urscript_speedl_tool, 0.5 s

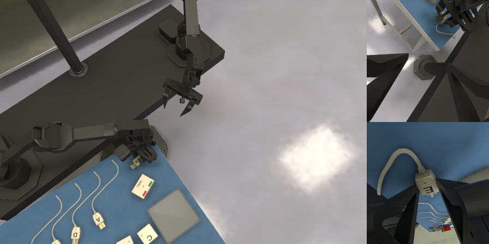R -208 1109 338, -25 92 -31, 70 -5 -72, 29. L -61 993 505, -41 82 -41, -88 -24 40, 66. Camera 1127, -2 91 41, 100 2 0

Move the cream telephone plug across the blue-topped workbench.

speedl(in_tool([0.003, 0.004, 0.003, -0.01, 0.01, 0.01]), a=5) # right
rq_move(78) # right
speedl(in_tool([0.000, 0.000, 0.000, 0.00, 0.00, 0.00]), a=5) # left
rq_move(0) # left
